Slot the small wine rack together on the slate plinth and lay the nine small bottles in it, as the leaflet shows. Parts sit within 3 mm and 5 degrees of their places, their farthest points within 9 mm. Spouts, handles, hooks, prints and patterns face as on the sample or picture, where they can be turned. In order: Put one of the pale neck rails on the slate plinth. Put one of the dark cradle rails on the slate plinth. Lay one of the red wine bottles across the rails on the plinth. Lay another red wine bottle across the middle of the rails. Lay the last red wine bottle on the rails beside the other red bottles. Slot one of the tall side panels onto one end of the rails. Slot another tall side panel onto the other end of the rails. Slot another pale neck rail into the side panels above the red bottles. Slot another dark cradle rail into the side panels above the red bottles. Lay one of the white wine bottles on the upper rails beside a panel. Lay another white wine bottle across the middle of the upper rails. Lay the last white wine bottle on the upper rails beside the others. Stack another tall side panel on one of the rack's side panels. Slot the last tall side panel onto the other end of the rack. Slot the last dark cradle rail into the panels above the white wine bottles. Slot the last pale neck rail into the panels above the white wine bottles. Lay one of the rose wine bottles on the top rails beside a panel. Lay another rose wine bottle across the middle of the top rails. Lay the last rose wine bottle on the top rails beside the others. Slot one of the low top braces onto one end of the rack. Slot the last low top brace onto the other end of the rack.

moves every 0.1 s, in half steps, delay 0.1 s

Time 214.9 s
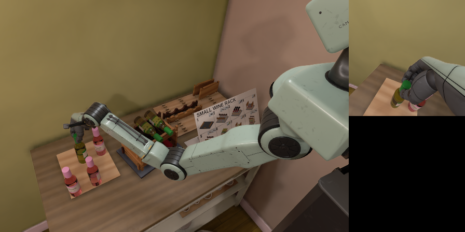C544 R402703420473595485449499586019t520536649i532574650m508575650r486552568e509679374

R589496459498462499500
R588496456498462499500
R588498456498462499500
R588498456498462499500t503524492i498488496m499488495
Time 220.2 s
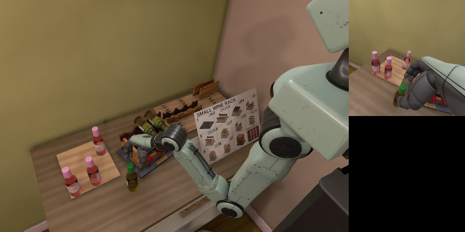C544 R467696385470594481446500584059t520517648i531596650m508596650r486548579e562704351

R518506484499534509500
R518508484499534509500
R518510484499534509500
R517512485500534510500
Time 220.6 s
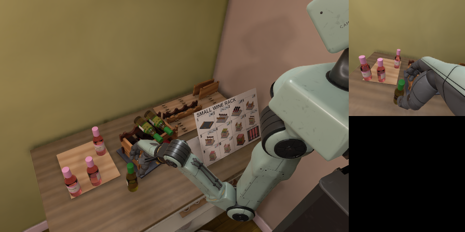C544 R471697382460591490471498596059t520517648i531596650m508596650r486548579e569704348

R516516484502532511500
R515520486503532514500
R512524486502532516500
R511528488502532516500
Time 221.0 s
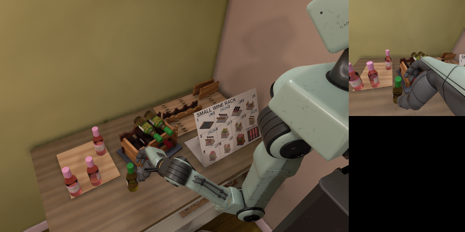C544 R474700379451587503497495600059t520517648i531596650m508596650r486548579e577704348

R508530488503532517500
R505532489505530518500
R504536491505530518500
R504536491505530518500
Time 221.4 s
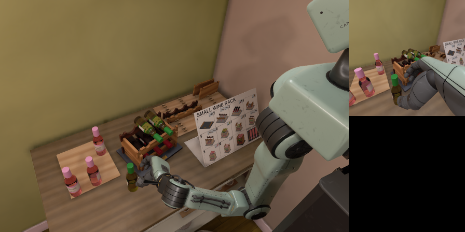C544 R476706377442579519523493597059t520517648i531596650m508596650r486548579e581704350

R504536491505530518500
R501536491506528519500
R500536493506528519500
R500534493505528521500
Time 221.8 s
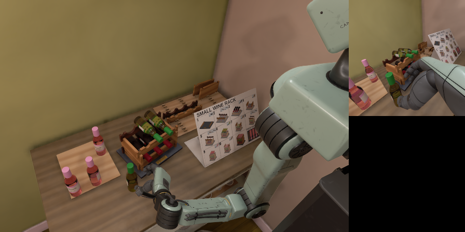C544 R476714376438569537545493589059t520517648i531596650m508596650r486548579e579704351

R500532493505528521500
R499530494506528519500
R498524496508524517500
R497520498505518513500
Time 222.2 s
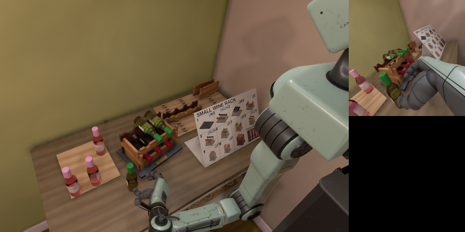C544 R476720375438556554564498576059t520517648i531596650m508596650r486548579e573704350

R494516505503510507500
R489514512
R490508510
hold
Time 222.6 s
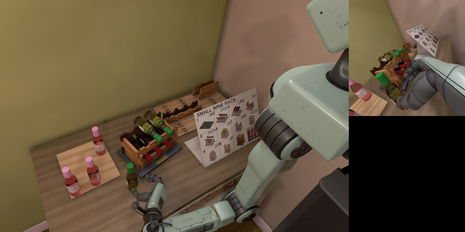C544 R475724376439550562571500570059t520517648i531596650m508596650r486548579e569704348

hold
hold
R492508509
R479516520
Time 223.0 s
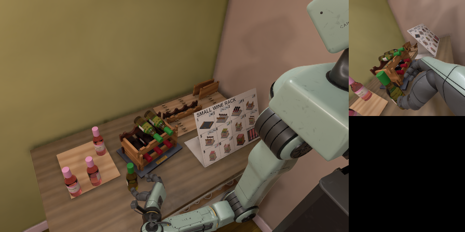C544 R474724377439550561571500571059t520517648i531596650m508596650r486548579e569704348

R473520525
R472522527
R474524528
R474522528
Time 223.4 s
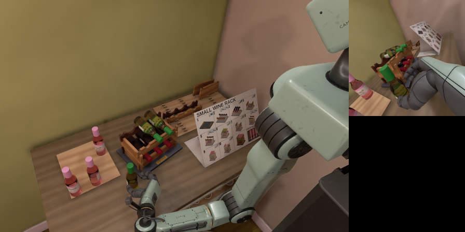C544 R468729383439550561571500570059t520517648i531596650m508596650r486548579e566704347

R477518523
R483514518
R492506509
hold
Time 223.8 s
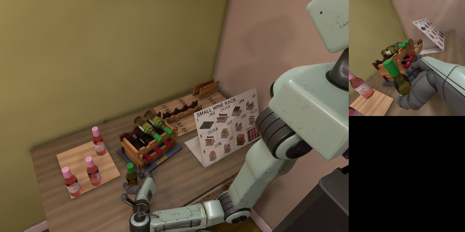C544 R463733388439550561571500570059t520517648i531596650m508596650r486548579e562704347

hold
Rt500505500i500497500m500496499
Rt500508500i500493500m500492499
Rt500511500i500490500m500490500
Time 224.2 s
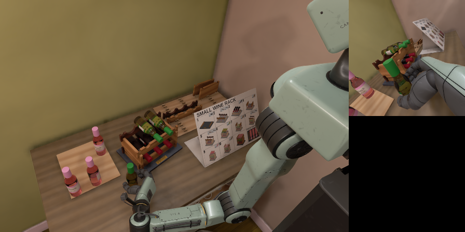C544 R463733388439550561571500571055t520519649i531594650m508594650r486548579e562704347

Rt500511500i500489500m500489500
Rt500502500m500494500
Rt500509498i499497499m500497498r500500499
Rt502524494i499492498m499492496r500500496
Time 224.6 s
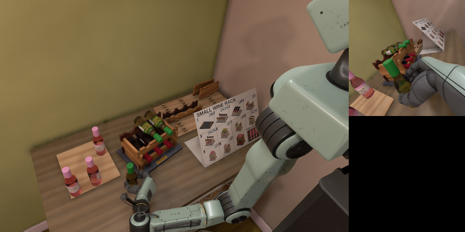C544 R463733388439550561571500571042t520524649i531585650m508585650r486548579e562704347

Rt503534490i498488497m499488495
R500494500r500500496
R500484500t503533490i498483496m500483495r500500497
R500472500m500483495r500500497
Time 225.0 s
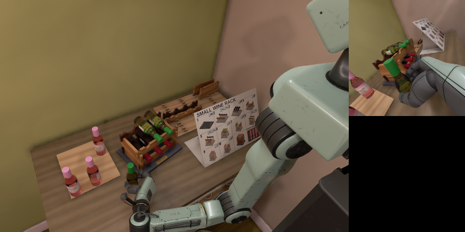C544 R463732388439551561571500571040t519528648i530587650m508586649r486549575e562704347

R500464500r500501497
R501464498r500501497
R503472499
R502482501502502501500t505533490r500501497
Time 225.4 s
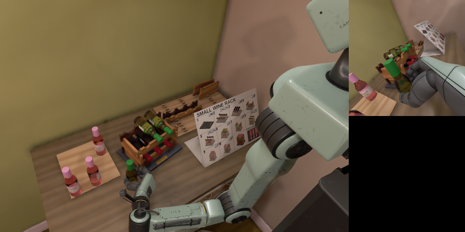C544 R463726387439551561571500571039t519527648i530586650m508586649r486549571e562704347

R500492500
hold
Rr500502498
hold
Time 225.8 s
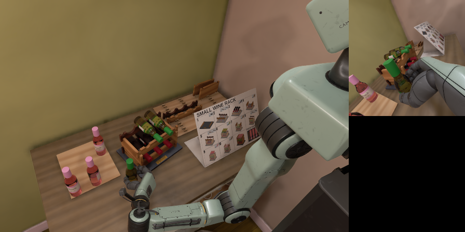C544 R463724388440550562571500570039t519527648i530586650m508586649r486551568e561704346

hold
R502488501499496497500
R502480501500494493500
R503476502500488486500
R503474502500484478500
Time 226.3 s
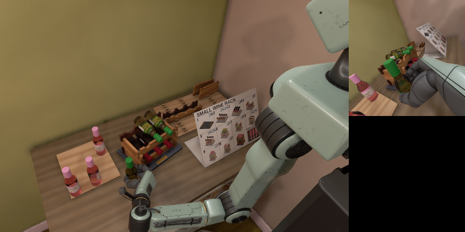C544 R463722388440553560569497573039t519527648i530586650m508586649r486552567e562704347

R504472505500480476500
R505472506501478474500
R505470506502478472500
R504470505502478472500
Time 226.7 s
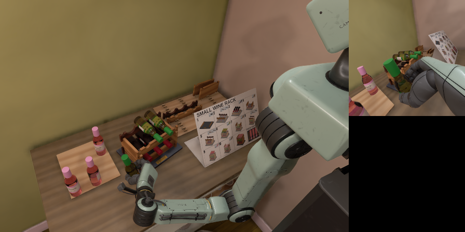C544 R464717389443565550554485583039t519527648i530586650m508586649r486552567e566704348

R505470506501478474500
R504468508501478474500
R504468508502478472500
R504470508502478472500
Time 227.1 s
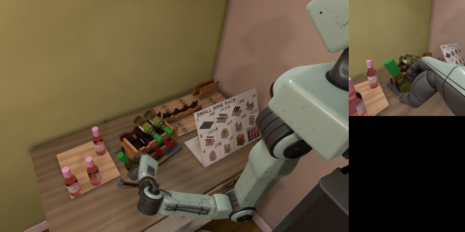C544 R465711390450577541535475590039t519527648i530586650m508585649r486552567e568704348

R504470508502476475500
R504470508502476475500
R504470508504476473500
R503470509504476473500
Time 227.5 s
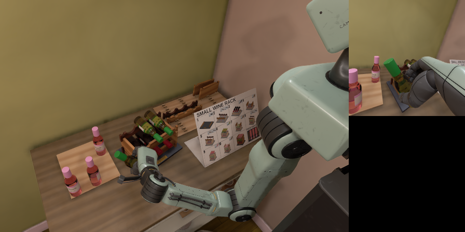C544 R467705391461586533511469594039t520527648i530586650m508585650r486552567e568704348

R503472509502476475500
R502474511504476476500
R502474511505476475500
R502474511505476475500
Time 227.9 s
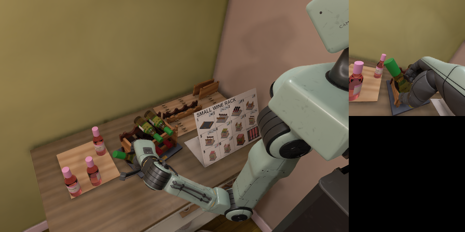C544 R468700394473592529487467593039t520527648i530586650m508585650r486552567e565704348

R501476513504476476500
R500478514506474477500
R500480514506474477500
R502482516506474477500
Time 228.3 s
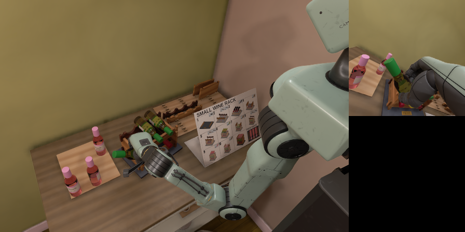C544 R468696397485595528462468587039t520527649i530586650m508585650r486552567e561704349

R499484516506472477500
R498486518505472479500
R496488519505472479500
R496488519506472480500
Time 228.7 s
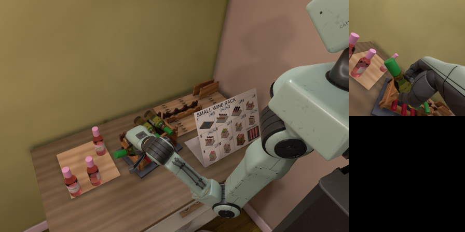C544 R468693401495595529440474575039t521527649i530586650m508585650r486552567e556703351

R495492521506472480500
R495494521506470480500
R497494522507470483500
R497496522507472483500
